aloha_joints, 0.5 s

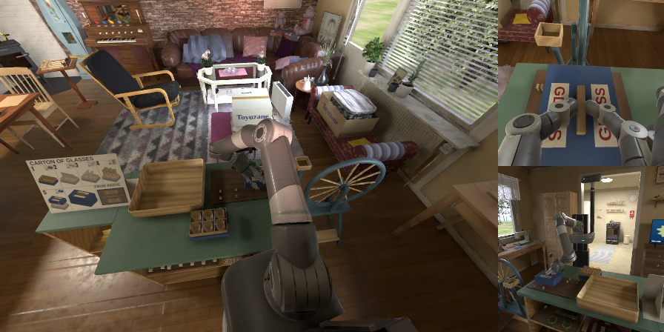R joints 15 69 36 80 -112 108 -155, 651 -118 109, -17 -75 -64, -98 20 3, 6, tips 0 -15 175, 30 111 168, 0 14 177, -30 112 168. Torso joints 866. Base. Camera 32 133 915, 63 -20 -75, -29 -96 0
[0.254, 1.204, 0.621, 1.389, -1.961, 1.891, -2.697, 0.04, 0.000, -0.015, 0.175, 0.030, 0.111, 0.168, 0.000, 0.014, 0.177, -0.030, 0.112, 0.168, 0.866, 0.000, 0.000, 0.000]

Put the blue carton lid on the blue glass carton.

[0.219, 1.073, 0.684, 1.547, -1.910, 1.987, -2.653, 0.00, 0.000, 0.002, 0.167, 0.030, 0.099, 0.175, 0.000, -0.013, 0.163, -0.030, 0.108, 0.171, 0.865, 0.000, 0.000, 0.000]
